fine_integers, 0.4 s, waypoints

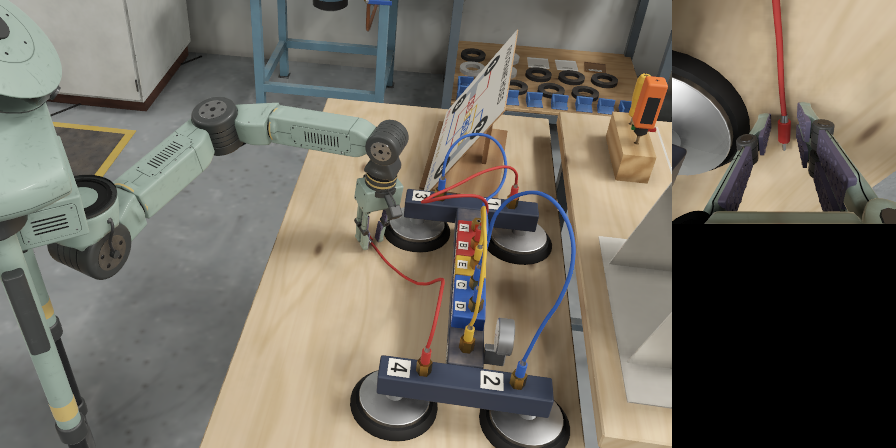R 784 -54 24, -5 9 -99, -100 4 5, 28. Base. Camera 182 -1110 1023, 34 70 -62, 90 -43 1
78410,-5437,2387,-21491,22492,1506,2841,0,0,0

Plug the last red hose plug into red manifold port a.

78382,-5428,2140,-21492,22503,1494,42,-8,-15,-1
